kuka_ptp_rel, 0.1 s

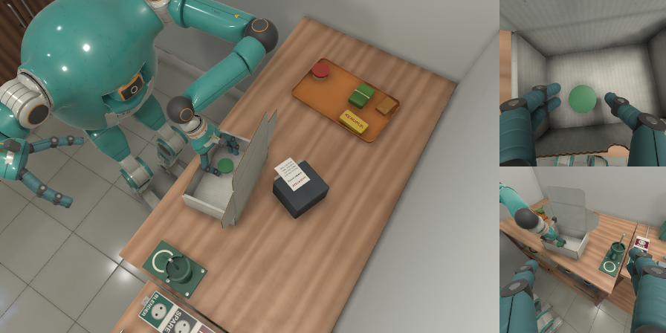R joints 22 80 66 134 -65 83 -77, 363 -278 1125, 62 57 -53, 68 -74 0, 126, tips 0 -75 146, 12 74 147, -12 74 147. L joints 115 44 -79 117 -112 97 15, 496 47 861, 43 15 -89, 16 -98 -9, 63, tips 0 41 146, 12 -39 147, -12 -40 147. Torso joints 374. Base. Camera 908 -279 1904, -30 31 -90, 74 67 -1

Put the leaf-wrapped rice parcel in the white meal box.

R: PTP_REL {A1 -0.11, A2 -0.17, A3 -0.19, A4 0.15, A5 -0.15, A6 -0.08, A7 -0.05}
L: PTP_REL {A1 1.70, A2 0.94, A3 1.58, A4 -0.06, A5 2.58, A6 1.30, A7 -0.57}
L: GRIP(66.6)
SET_torso({t1 1.2})
